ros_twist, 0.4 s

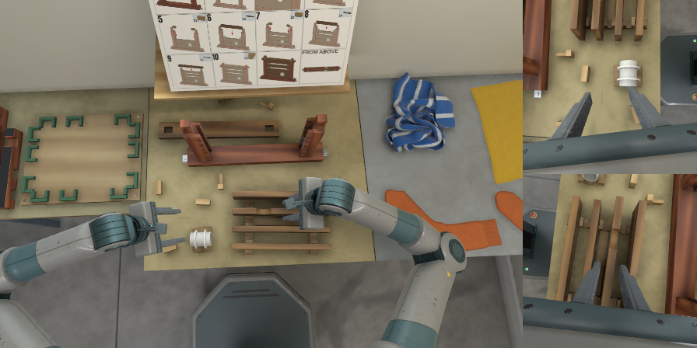R 485 -134 103, 2 34 -94, 100 -5 0, 36. L 453 185 108, 11 -34 -93, -99 -16 -6, 71. Base. Camera 363 -50 1110, 23 -1 -97, -4 -100 0

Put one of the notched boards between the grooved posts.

right_twist: {linear: {x: 0.000, y: 0.000, z: 0.000}, angular: {x: 0.00, y: 0.00, z: 0.00}}
right_gripper: {position: 0.036}
left_twist: {linear: {x: -0.044, y: 0.009, z: -0.028}, angular: {x: -0.08, y: 0.06, z: -0.21}}
left_gripper: {position: 0.071}
cmd_vel: {linear: {x: 0.000, y: 0.000}, angular: {z: 0.000}}
